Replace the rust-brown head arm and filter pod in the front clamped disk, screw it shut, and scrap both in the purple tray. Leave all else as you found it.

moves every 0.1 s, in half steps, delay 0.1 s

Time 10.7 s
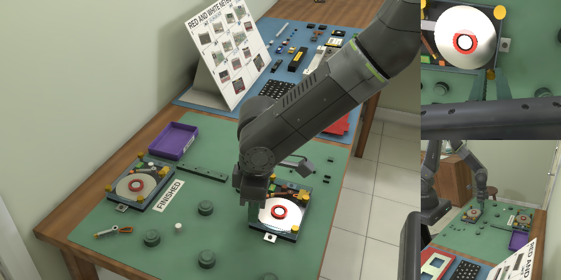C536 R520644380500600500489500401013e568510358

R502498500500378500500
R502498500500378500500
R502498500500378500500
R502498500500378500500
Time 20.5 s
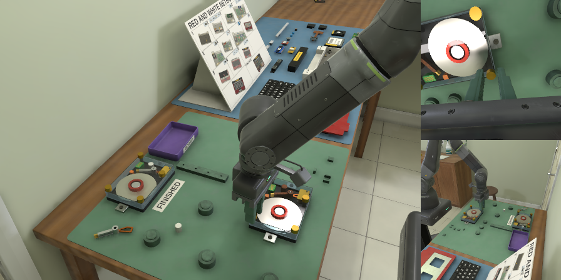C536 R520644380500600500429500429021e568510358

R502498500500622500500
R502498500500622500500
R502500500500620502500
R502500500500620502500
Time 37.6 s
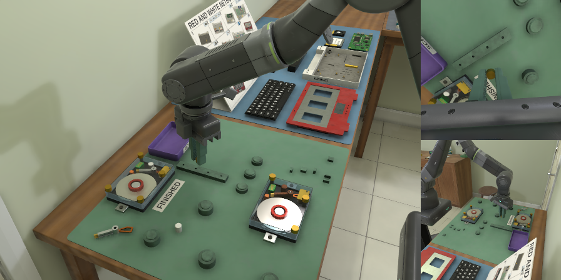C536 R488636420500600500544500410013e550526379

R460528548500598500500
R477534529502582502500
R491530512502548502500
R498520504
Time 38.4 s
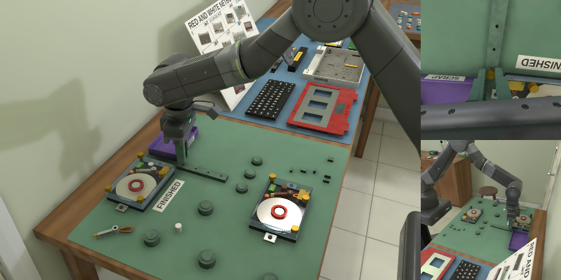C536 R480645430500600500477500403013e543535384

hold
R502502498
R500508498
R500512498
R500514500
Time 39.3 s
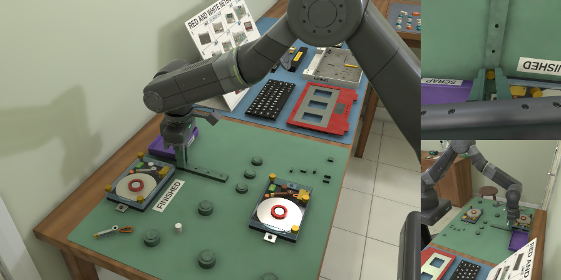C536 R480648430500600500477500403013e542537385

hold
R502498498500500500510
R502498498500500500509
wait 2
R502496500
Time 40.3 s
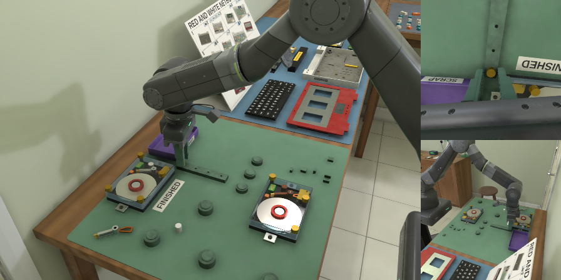C536 R480646429500600500477500403022e543536385

R517456489500542500500
R539454478500568500500
R564464465500586500500
R582476458500594500500
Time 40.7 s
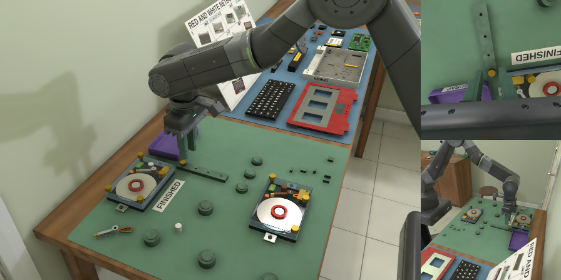C536 R485637426500600500444500417025e548530382

R586486454500596500500
R586494454500596500500
R586498454500596500500
R586498456500598500500
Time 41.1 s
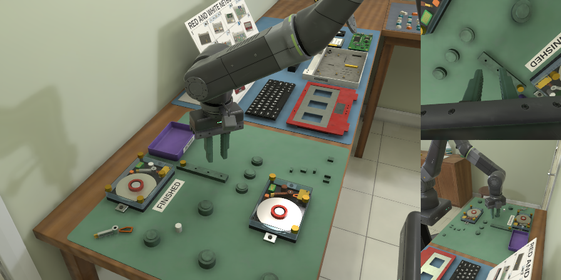C536 R503635417500600500404500473025e560518376

R586498454498598500500
R586500454498596500500
R586500454500596500500
R586498454500596498500
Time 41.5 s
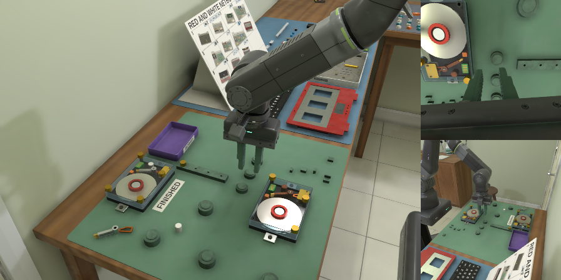C536 R522635407499600500410500543025e572510370

R586498454500598500500
R586504456500598500500
R586508454498596500500
R572514460498590500500
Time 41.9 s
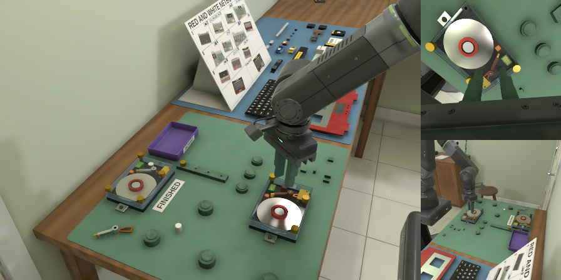C536 R540636397500600500460500592025e583504364

R551520474500580498500
R527526487500558498500
R512530493
R502526498500506500500
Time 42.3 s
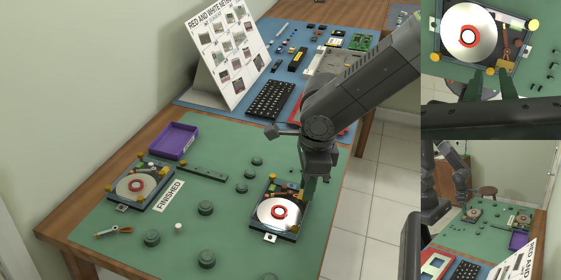C536 R549640392500600500509500600025e587502362

R500518500
R500510500
hold
hold
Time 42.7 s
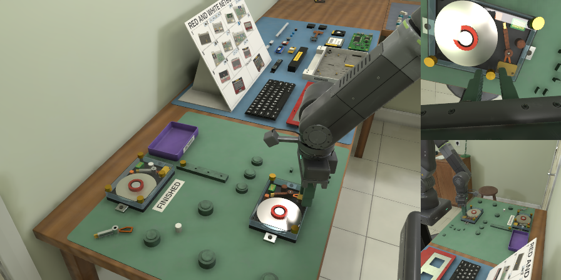C536 R549644392500600500510500600025e583504364

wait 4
R500500500
hold
hold
R502500500
R502500500500500500475
hold
hold
hold
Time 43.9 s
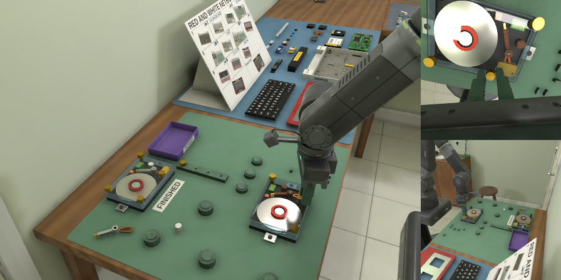C536 R549644392500600500510500600014e582504364

R502500500500492500500
R502500500500452500500
R502500500500406500500
R502500500500382500500
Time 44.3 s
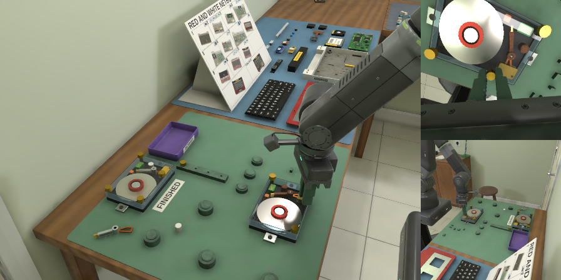C536 R549644392500600500486500599013e582504364

R502500500500378500500
R500500500500378500500
R500500500500378500500
R500500500500378500500
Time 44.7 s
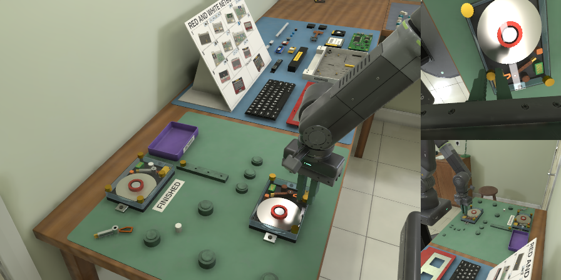C536 R549644392500600500414500551013e582504364

R500500500500378500500
R500500500500378502500
R500500500500378502500
R500500500500378500500
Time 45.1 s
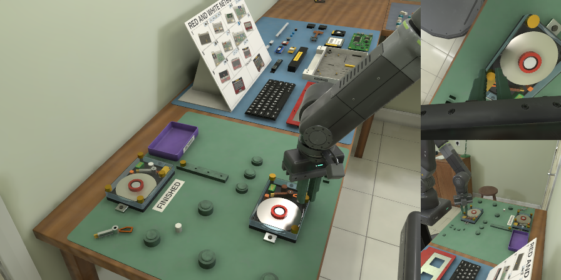C536 R549644392500600500406500465013e582504364

R500500500500378500500
R500500500500378500500
R500500500500378500500
R500500500500378500500
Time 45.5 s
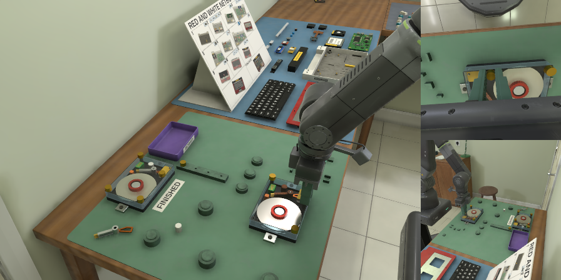C536 R549644392500600500469500405013e582504364

R500500500500378500500
R500500500500378500500
R500500500500378500500
R500500500500378500500
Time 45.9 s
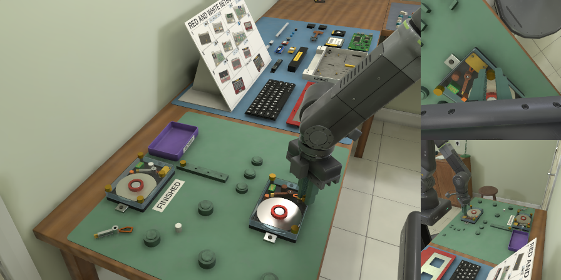C536 R549644392500600500555500416013e583504364

R500500500500378500500
R500500500500378500500
R500500500500378500500
R500500500500378500500
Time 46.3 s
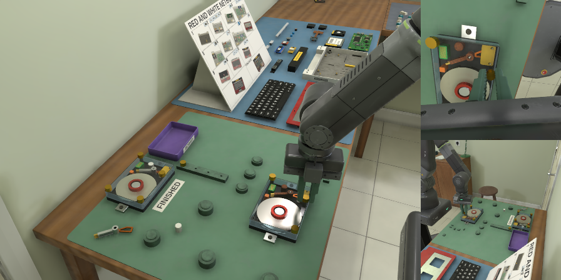C536 R549644392500600500600500491013e583504364

R500500500500378500500
R500500500500376500500
R500500500500386500510
R502500500500428500508
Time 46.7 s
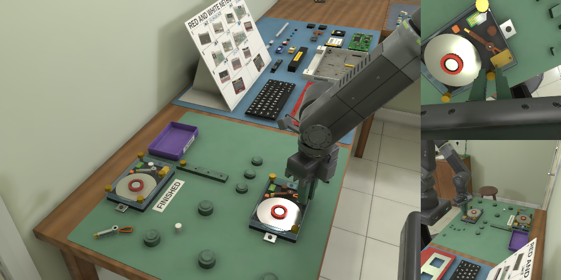C536 R549644392500600500569500572013e583504364

R502500500500472500500
hold
R500500500500508500500
R500498500500550500500
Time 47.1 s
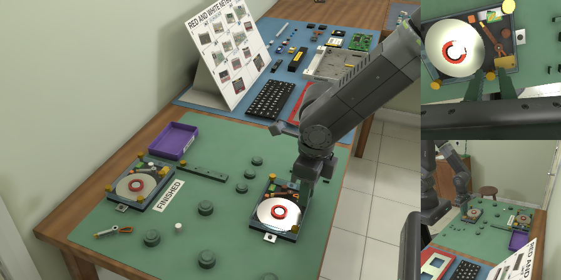C536 R549644392500600500553500585023e582504364

R502498500500596500500
R502500500500618500500
R502500500500620500500
R500500498500620500500
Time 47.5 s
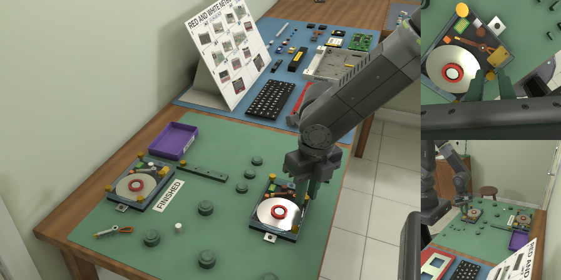C536 R549644392500600500594500533021e583504364

R502498498500622500500
R502498500500622500500
R502500500500622500500
R500500500500622500500
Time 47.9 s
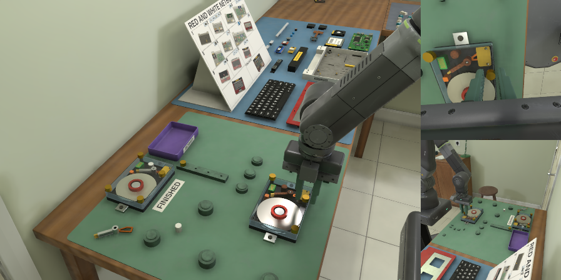C536 R549644392500600500585500447021e583504364

R500500498500620500500
R500498500500620500500
R502498500500622500500
R500500500498622500500
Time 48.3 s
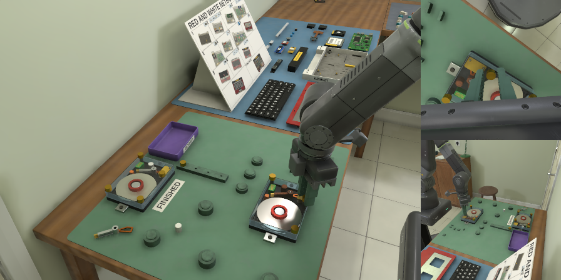C536 R549644392500600500513500401021e583504364

R500500498498622500500
R500500500500622500500
R502500500500620500500
R502500500500620500500
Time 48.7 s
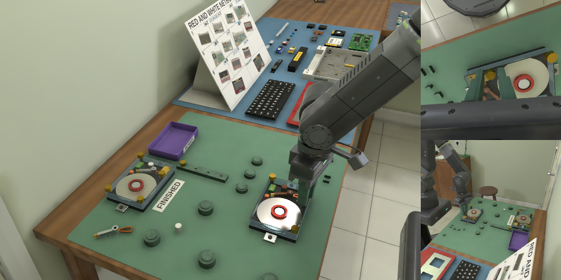C536 R549644392500600500430500428021e583504364

R502498500500622500500
R500498498500622500500
R500500498500622500500
R500500500500620500500
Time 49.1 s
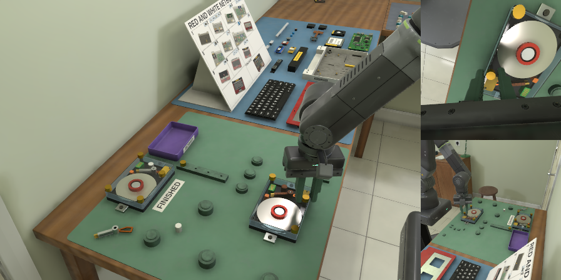C536 R549644392500600500400500509021e583504364

R502500500500620500500
R502498500500622500500
R502498500500622500500
R500500500500622500500
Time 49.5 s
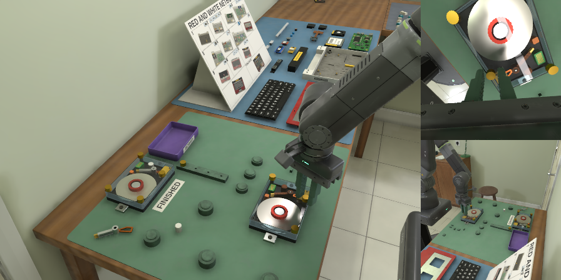C536 R549644392500600500444500583021e582504364

R500500500500614500479
R500500500500576500500
R502498500500534502500
hold
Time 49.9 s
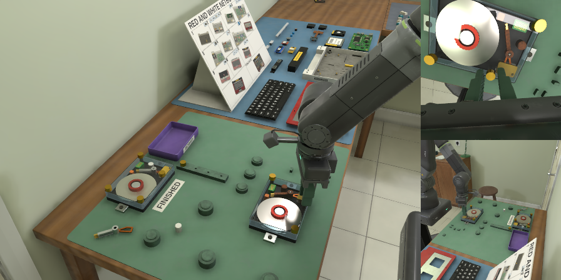C536 R549644392500600500508500600020e582504364

hold
hold
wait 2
R502498500500450500500
R502498500500400500500
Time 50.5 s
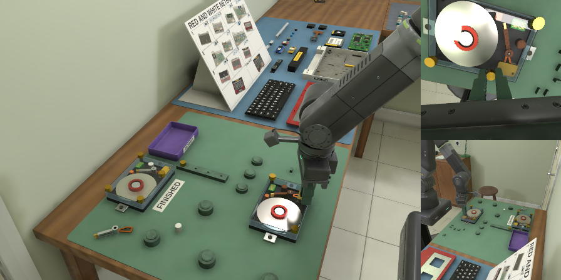C536 R549644392500600500506500600013e583504364

R502498500502380500500
R502498500502378500500
R502498500500378500500
R502498500500378500500
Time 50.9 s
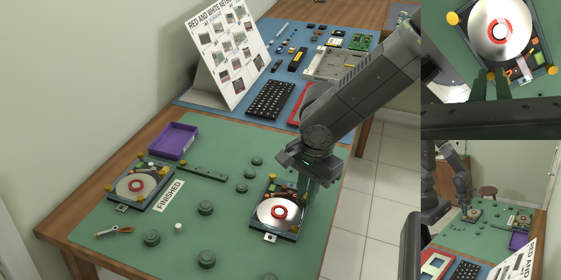C536 R549644392500600500428500569013e583504364

R502498502500378500500
R502498502500378500500
R500498502500378500500
R500498502500378500500
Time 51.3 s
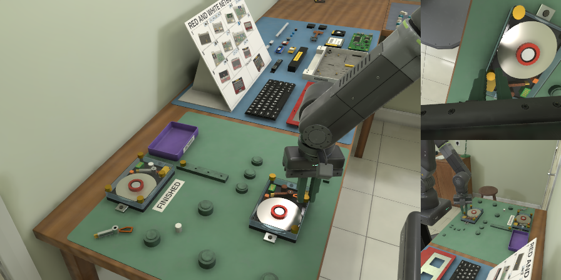C536 R549644392500600499401500487013e583504364

R500498502500378502500
R500498502500376502500
R500498500502376502500
R500498500502378502500
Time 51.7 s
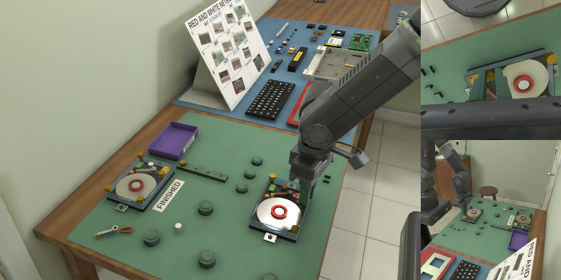C536 R549644392500600499449500414013e583504364

R500498500500378500500
R500498500500378500500
R500498500500378500500
R500498500500378500500
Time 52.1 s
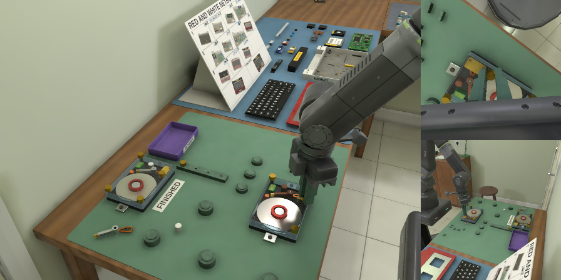C536 R549644392500600500535500406013e583504364

R500498500500378500500
R500498500500378502500
R500498500500378502500
R500498500500378500500
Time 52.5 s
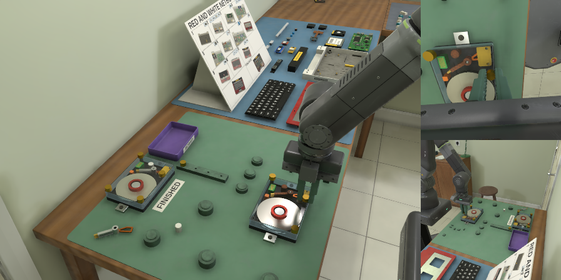C536 R549644392500600500595500469013e583504364

R500498498500378500500
R500498498500378500500
R500498498500378500500
R502500500500386500510
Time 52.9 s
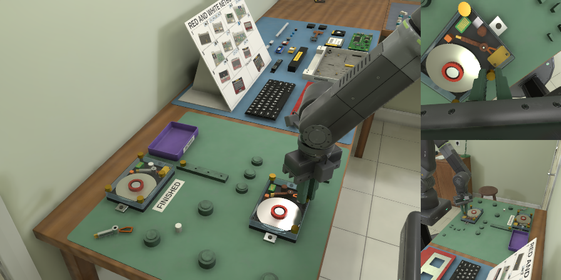C536 R549644392500600500584500555013e583504364

R502500500500428500508
R502500500500472500500
hold
hold
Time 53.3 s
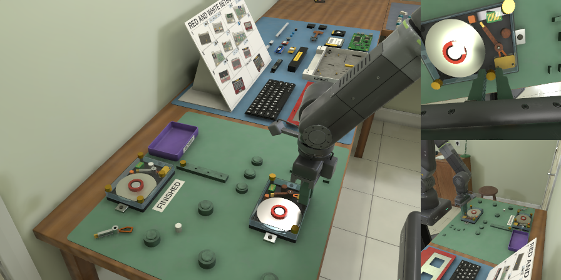C536 R549644392500600500552500585021e583504364

hold
R500498500500510500500
R500498500500550500500
R500498498500594500500
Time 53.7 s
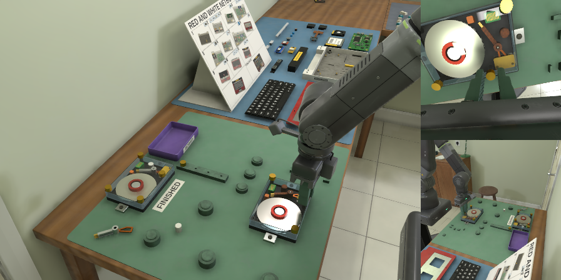C536 R549644392500600500558500581021e583504364

R502500498500616500500
R502500500500620500500
R502500500500622500500
R500498500500622500500
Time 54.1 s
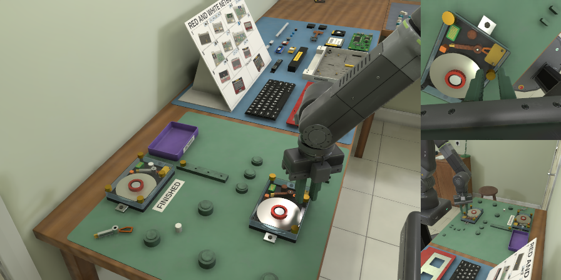C536 R549644392500600500599500512021e583504364

R500498500500622500500
R502500500500622500500
R502500500500622500500
R500500500500620500500
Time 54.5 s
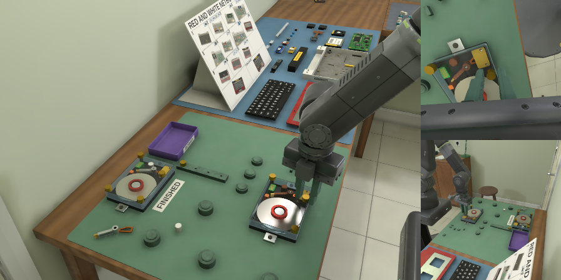C536 R549644392500600500563500422021e583504364

R500498500500620500500
R502500498500622500500
R502500498500622500500
R500500500500620500500
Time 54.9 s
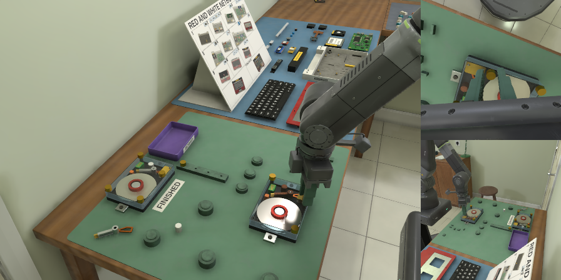C536 R549644392500600500479500402021e583504364

R500498500500620500500
R502498500500622500500
R502500500498622500500
R500500500498622500500
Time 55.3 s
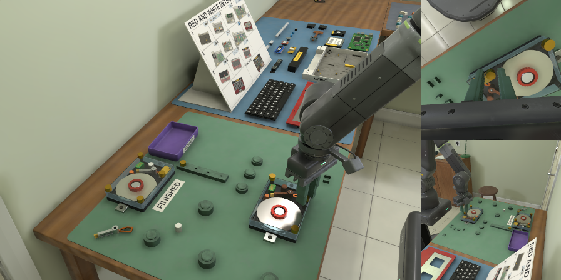C536 R549644392500600500416500445021e583504364

R500500500500622500500
R502498500500620500500
R502498498500620500500
R500500500500622500500
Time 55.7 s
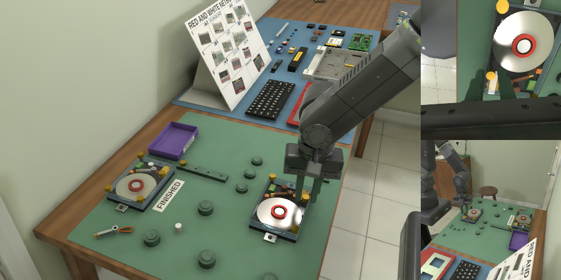C536 R549644392500600500405500530021e583504364

R500500500500622500500
R502500500500622500500
R502498500500622500500
R500498500500614500479
